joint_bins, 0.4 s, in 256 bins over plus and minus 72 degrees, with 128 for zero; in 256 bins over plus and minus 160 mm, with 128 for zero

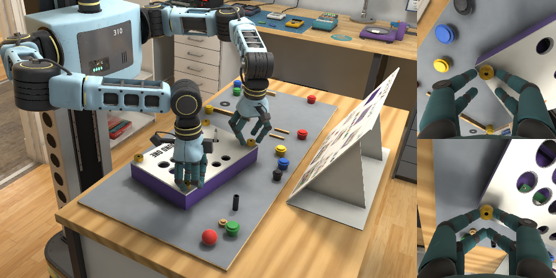R joints 98 29 -101 75 -83 81 109, 577 -143 82, 8 4 -100, -44 90 0, 16, tips 18 -16 129, 19 16 130, -19 5 126, -19 -5 125. L joints 98 22 -101 69 -80 90 -78, 554 127 84, -7 5 -100, -54 -84 0, 31, tips 19 23 131, 19 -24 132, -19 -24 131, -19 23 131. Torso joints 657. Base. Camera 1082 -743 679, -52 68 -52, 78 63 3

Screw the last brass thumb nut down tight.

128 128 128 128 128 128 128 2 128 128 129 128 128 128 128 128 128 128 128 128 130 127 125 128 131 126 132 49 128 127 128 128 129 128 128 132 128 128 124 128 128 128 128 128
